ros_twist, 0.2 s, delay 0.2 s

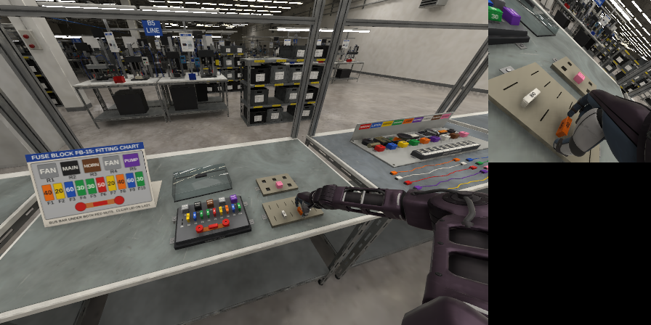R 511 -368 39, 0 0 -100, 100 1 0, 27, tips 13 12 104, 13 66 105, 6 36 62, -8 33 55, -18 33 50. Base. Head -14 35. Camera 137 -25 607, 79 -20 -58, -25 -97 0

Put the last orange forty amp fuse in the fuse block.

twist: {linear: {x: 0.000, y: 0.000, z: 0.000}, angular: {x: 0.00, y: 0.00, z: 0.00}}
gripper: {position: 0.019}
thumb: {thumb_x: 0.000, thumb_y: 0.026, thumb_z: 0.000}
index: {index_x: -0.001, index_y: -0.025, index_z: 0.001}
middle: {middle_x: 0.000, middle_y: 0.000, middle_z: 0.000}
ring: {ring_x: 0.000, ring_y: 0.000, ring_z: 0.000}
little: {little_x: 0.000, little_y: 0.000, little_z: 0.000}
cmd_vel: {linear: {x: 0.000, y: 0.000}, angular: {z: 0.00}}
head: {pan: 0.00, tilt: 0.00}
